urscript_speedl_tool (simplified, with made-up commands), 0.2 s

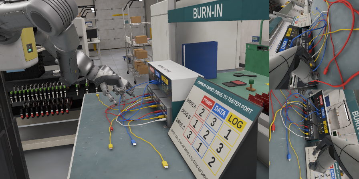R -89 316 942, 41 82 -40, 70 0 72, 15, tips 15 28 134, 17 72 136, 7 47 80, -11 44 71. L -54 462 1482, 57 77 30, -53 7 85, 12, tips 15 -31 134, 17 -70 135, 6 -47 81, -11 -44 72. Base. Camera 523, -2 28 96, 100 7 0

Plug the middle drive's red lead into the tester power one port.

right: speedl(in_tool([-0.001, -0.002, 0.000, 0.00, 0.00, 0.00]), a=5)
right: rq_move(217)
right: set_thumb([0.000, 0.000, 0.000])
right: set_index([0.000, 0.000, 0.000])
right: set_middle([0.000, 0.000, 0.000])
right: set_ring([0.000, 0.000, 0.000])
left: speedl(in_tool([-0.008, -0.001, 0.027, -0.07, -0.09, -0.15]), a=5)
left: rq_move(226)
left: set_thumb([0.000, 0.000, 0.000])
left: set_index([0.000, 0.000, 0.000])
left: set_middle([0.000, 0.000, 0.000])
left: set_ring([0.000, 0.000, 0.000])
set_base([0.000, 0.000, 0.00])
